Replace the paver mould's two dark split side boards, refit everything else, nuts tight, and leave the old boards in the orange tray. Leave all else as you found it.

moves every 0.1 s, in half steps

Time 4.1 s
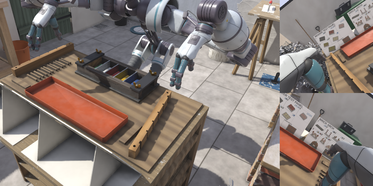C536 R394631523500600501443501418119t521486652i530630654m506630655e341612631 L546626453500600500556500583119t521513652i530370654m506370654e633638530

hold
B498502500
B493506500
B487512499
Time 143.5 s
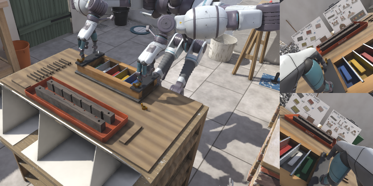C536 R436660553500600500442500419040t521516653i521599654m509554593e402626679 L513659499500600500557500582038t521484653i523404655m509446593e643586514

R519502472i500496500 L506500467i499500499
R510502468i500498500 L495500468i499498499
R499502467 L484502471i498497500
R487502468i500502500 L475502478i498495500
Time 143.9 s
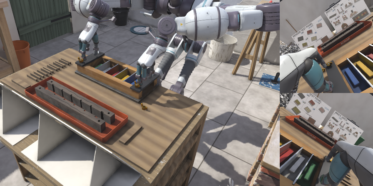C536 R437660547500600500442500418038t521516653i521594654m509554593e403627672 L512659493500600500557500582037t521483653i522406654m509446593e643586514

R477502475i500504501 L470502488i498493500
R470502483i500505501 L466502499i499493500
R467502494i500506501e499494513 L467502509i499493500e469498494
R466500505i499506500 L472500518i499495501e473502493
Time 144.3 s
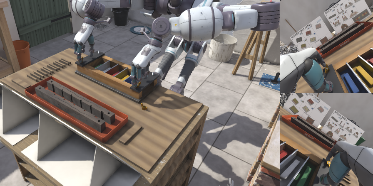C536 R431660544500600500442500418039t521516653i522597655m509554593e403627671 L506659492500600500557500582040t521483653i521399654m509446593e636585513

R479500508 L481500515e484500496
Ri499504499
R499500502 Li501503500
L501500502i501504500
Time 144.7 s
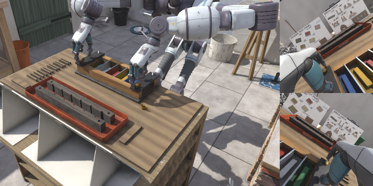C536 R430660545500600500442500418041t521516653i522601654m509554593e403627673 L504659494500600500557500582042t522484653i520396655m509446593e634585512

Ri499500500 Li501505500
Li501505500
R494500508i499499500 L498500509i501505500
R488500518 L498500521i501505500
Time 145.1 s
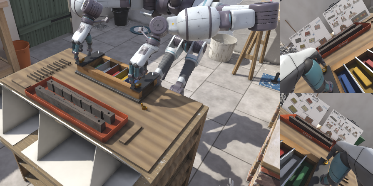C536 R429660546500600500442500418041t521516653i521601655m509554593e403627674 L504659495500600500557500582041t521484653i521398655m509446593e634585512

R487500528i499498500 L502500531i501506500
R494500533 L509500533
R505500534 L518500528
R516500529i500497500 L526500520i501505499
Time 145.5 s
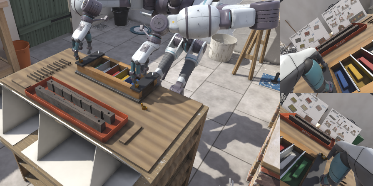C536 R428660552500600500442500418042t521516653i520602655m509554593e402627680 L506659501500600500557500582040t521484653i522401655m509446593e635584513

R526500520i500496500 L533498507
R532500510i501495500 L534498495
R533500499 L529500484
R532500489i501495500 L524502475i499499500
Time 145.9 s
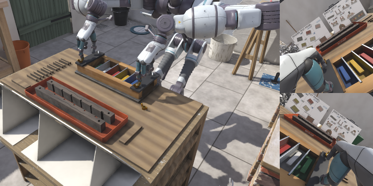C536 R434660554500600500442500419040t521516653i521599655m509554593e402627680 L513659500500600500557500582038t521484653i523405654m509446593e642585514

R526500480i501496500e501494473 L514502469
R519500472 L504502468i499498501e506510498
R507500467 L493502469i499496501e493506496
R497504466i500502500 L482502472e484500494
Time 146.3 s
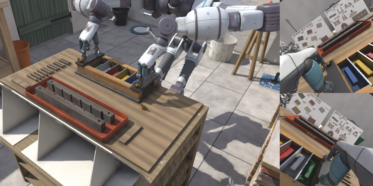C536 R438660548500600500442500418038t521516653i521594654m509554593e403627673 L513659494500600500557500582037t521483653i522405655m509446593e643587514

R485502469 L473502478i498494500e473496493
R475502478i500504500 L468502490e469498492
R470502488i500505500 L465502501i499494500
R466502497i500506500 L468500513i499495500
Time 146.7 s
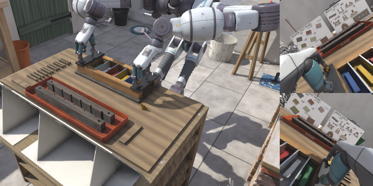C536 R433660544500600500442500418038t521516653i522596654m509554593e403627670 L507660492500600500557500582040t521483653i521400655m509446593e637586513

R467500509i500506500 L473498524
R472500520i499506500 L484498531i500499500
R481500528 L495500535
R491500534 L505500534i501503500
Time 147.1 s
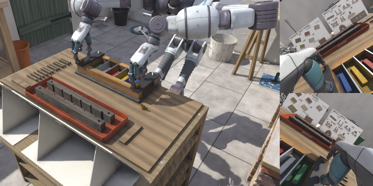C536 R428661548500600500443500418042t521516653i522603654m509554593e402627676 L504659498500600500557500582042t522484653i520395655m509446593e634584512

R501500533 L516500529i501504500
R510500530i499497500e498494530 L525500522i502506500
R523500525 L530500512i501507500
R530498517i500494500 L533500499i501507500e535512505
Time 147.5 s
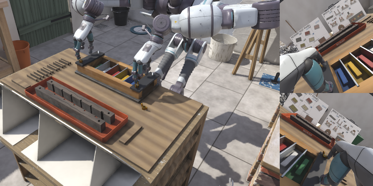C536 R430661554500600500442500418043t521516653i520604654m509554593e402627681 L509659502500600500557500582040t522484653i522399655m509446593e638584514

R534500503 L532500487e535514505
R533500491i501493501 L527500478i500504500e528512505
R528500482i501494501 L517500470i499502500
R522500475i501495500 L507502467i499500500
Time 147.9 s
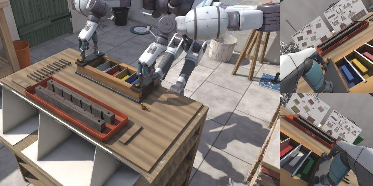C536 R436660552500600500442500419039t521516653i521597655m509554593e402627678 L514659497500600500557500582037t521484653i522405655m509446593e644587514

R512502468 L495502468i498498500
R501502465i501500500 L484502471i498496500
R489502468i500502500 L475502478i498495500
R479502475i500504500 L469502486i499494500
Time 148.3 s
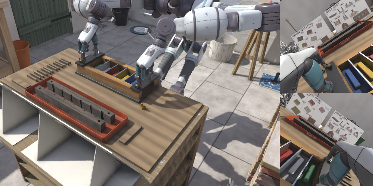C536 R436660546500600500442500418037t521516653i522594655m509554593e403627671 L511659492500600500557500582037t521483653i521405655m509446593e641586514

R470502483i500505500 L466502499i499493500
R467502493i500506500 L467500509i499494500
R466502505i499507500e498494517 L472500520i500495500
R471500516 L479500529
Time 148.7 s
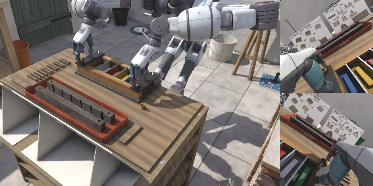C536 R430661545500600500442500418040t521516653i522599655m509554593e403627672 L505660494500600500556500583041t522483653i520397655m509446593e635584513

R478500525 L491500536e491500498
R486500533i499502500 L502500537i501502500e502504499
R499500534i499500500 L512500530i501504500
R508500531 L521500523i501506500
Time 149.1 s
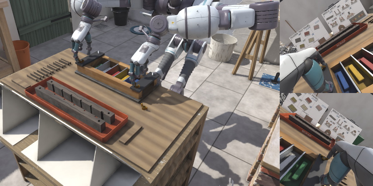C536 R428661551500600500442500418043t521516653i521605655m509554593e402627679 L505660500500600500557500582044t522484653i521393654m509446593e634584513

R515500525i499496500 L525500516i501508500
R520500519i500492500 L527500509i501512500
R520498513i500491500 L525498501i501511500
R520498505i501490500 L520498497i500511499
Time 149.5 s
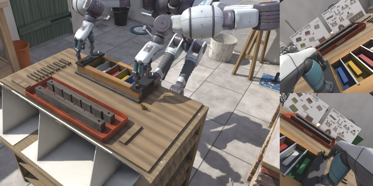C536 R431661554500600500442500419044t521516653i520606654m509554593e402627681 L510660501500600500558500582042t521484653i523396655m509446593e639585514

R519498501i501489500 L517500493i499511499
R519498501i502487500 L518500491i498511499
R519498501i502486500 Li498511499
Ri502485500 L513498494
